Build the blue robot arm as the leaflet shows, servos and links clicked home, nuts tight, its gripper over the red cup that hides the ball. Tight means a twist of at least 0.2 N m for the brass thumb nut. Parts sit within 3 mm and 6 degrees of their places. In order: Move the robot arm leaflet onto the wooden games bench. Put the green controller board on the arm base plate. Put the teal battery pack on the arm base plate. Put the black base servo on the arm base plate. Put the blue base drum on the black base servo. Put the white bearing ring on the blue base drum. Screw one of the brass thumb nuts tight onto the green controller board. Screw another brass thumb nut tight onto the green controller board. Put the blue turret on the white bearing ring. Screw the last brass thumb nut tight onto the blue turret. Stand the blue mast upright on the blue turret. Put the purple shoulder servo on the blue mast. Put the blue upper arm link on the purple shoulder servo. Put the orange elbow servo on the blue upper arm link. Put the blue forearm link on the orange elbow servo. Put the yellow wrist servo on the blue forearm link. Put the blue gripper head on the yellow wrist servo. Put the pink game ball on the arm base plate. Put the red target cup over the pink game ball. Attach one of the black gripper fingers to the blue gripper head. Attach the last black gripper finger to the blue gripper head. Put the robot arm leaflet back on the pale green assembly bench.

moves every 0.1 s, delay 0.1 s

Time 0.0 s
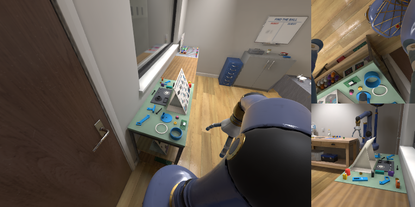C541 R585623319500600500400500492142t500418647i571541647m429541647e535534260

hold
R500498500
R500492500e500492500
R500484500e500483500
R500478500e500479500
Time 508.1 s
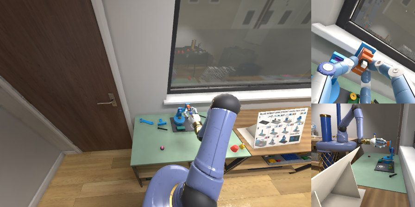C541 R568651402489504599599497511017t500482649i509512647m489512648e566569324

R500500503
R500500504
R500500506
R500500507
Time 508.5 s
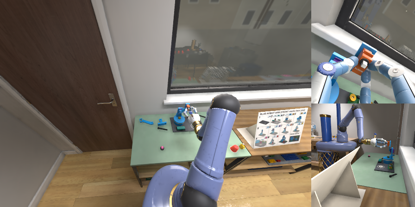C541 R568651404489504599599497511017t500482649i509512647m489512648e566569325

R499499505
R499499505
R500500506
R500500506
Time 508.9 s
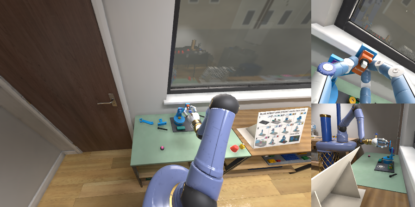C541 R568651406489504599599497511017t500482649i509512647m489512648e566570325

R500499504
hold
hold
hold
R500500500t500501496i505503499m494503500
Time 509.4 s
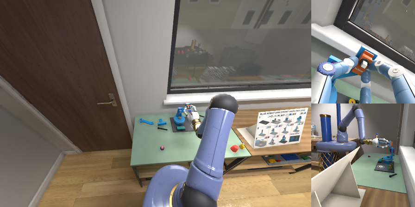C541 R568651408489504599599497511017t500482649i509512647m489512648e565570326

Rt500499497m495503500
Rt500498496i506502499m495502499
Rt500502497i508502501m494502500
Rt500504499i507501502m498500501
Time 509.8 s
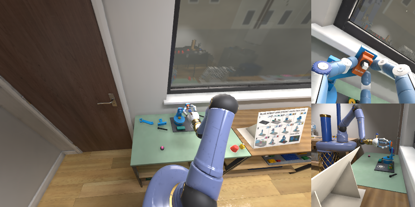C541 R568651408489504599599497511025t500480645i513515646m485515647e565570326

Rt500504502i501500502m501499501
Rt500506502i496498501m503498500
Rt500506502i494498501m505497500
Rt500505501i494497500m507496499
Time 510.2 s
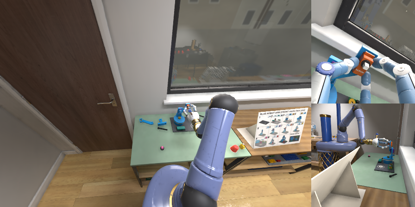C541 R568651408489504599599497511026t500484647i516517649m484516648e565570326

Rt500504500i492495498m507495499
Rt500502498i492494496m507493497
Rt500499497i497495497m506492496
Rt500494498i506502499m494501499
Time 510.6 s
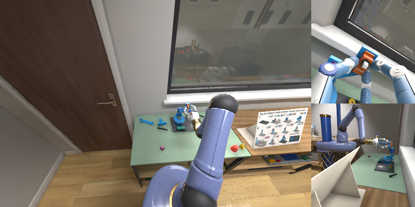C541 R568651408489504599599497511021t500482649i510515648m488514648e565570326

Rt500494498i506503500m494502499
Rt500494498i507505501m495504500
Rt500491500i509506502m492506501
Rt500494502i507505502m493506502
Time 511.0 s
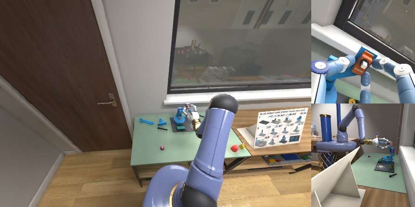C541 R568651408489504599599497511033t500474646i516518647m483516647e565570326

Rt500497502i504503501
Rt500502501i503499500m497500500
Rt500504500i504497499m497497499
Rt500504499i505496498m497496498
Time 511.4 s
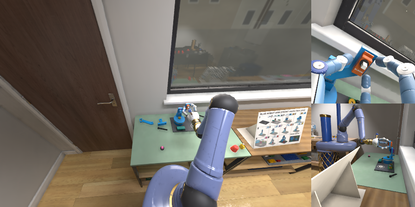C541 R568651408489504599599497511044t500472648i523520649m476519648e565570326

Rt500503499m497498499
Rm498499499
Ri503498500
Ri503497500
Ri503496499
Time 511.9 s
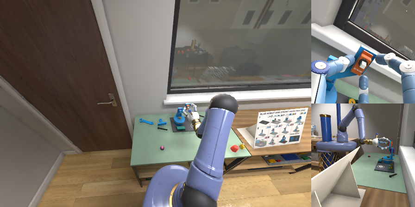C541 R568651408489504599599497511043t500475647i527517647m473517647e565570326

Ri500499500
R500501495i499501500
R499503486
R496507485i499501500
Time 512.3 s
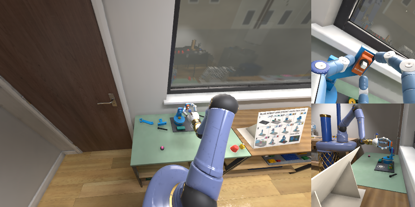C541 R568652406489505599599497511044t500475647i528515647m473517647e566570325

R492514492
R491518498
R492515500
R494509500
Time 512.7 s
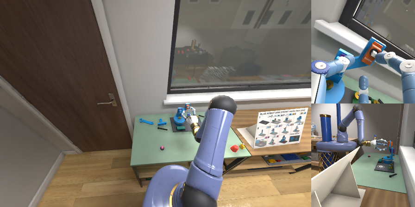C541 R565657403489504599599497511044t500475647i528516647m473517647e567574328

R497504500
hold
hold
hold
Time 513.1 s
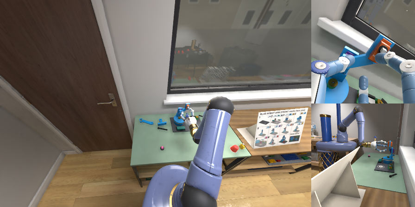C541 R564659403489504599599497511044t500475647i528516647m473517647e567576330

hold
R500499502
R500500504
R500500504
R500500504
R500498503499500500500
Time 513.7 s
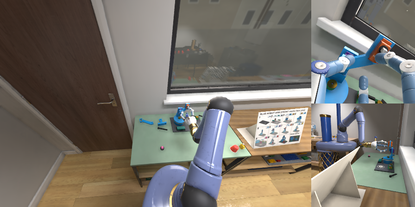C541 R564659404489504599599497511043t500475647i528516647m473517647e567576330

R500498502498500499500
R500498502497500499500
R500499503i501500500
R499499504499500500500i502501500
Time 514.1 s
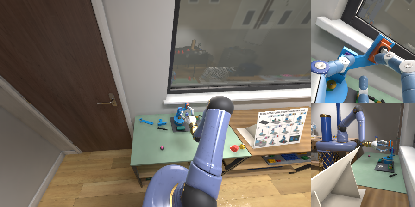C541 R564659405489507599599496511043t500475647i527516647m473517647e566575329

R499499505i504501500
R499499505i505502501
R500500500i507502502
hold
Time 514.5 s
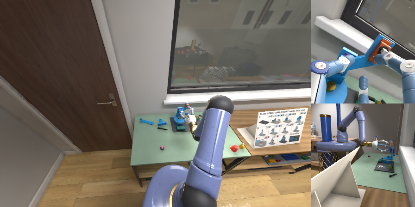C541 R564659406489508599599496511042t500475647i526515645m473517647e565574329

hold
Ri506502502
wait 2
R500498489i505502502
R501498478
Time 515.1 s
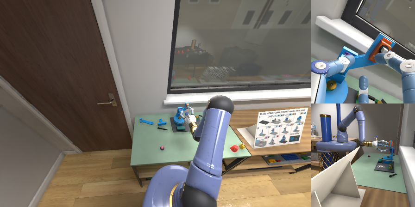C541 R564659405489508599599496511044t500475647i528516647m473517647e566574328

R502499474i503501501
R501500477i499500500
R500500487i497499499
Ri496499499
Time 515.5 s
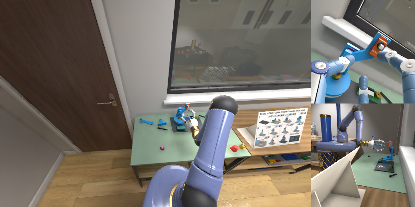C541 R564659396489508599599496511046t500475647i532517648m473517647e567573327

hold
hold
Rt500498501i501501500m497501501
Rt500484504i512507503m487507503
Rt500468504i528516503m474514503
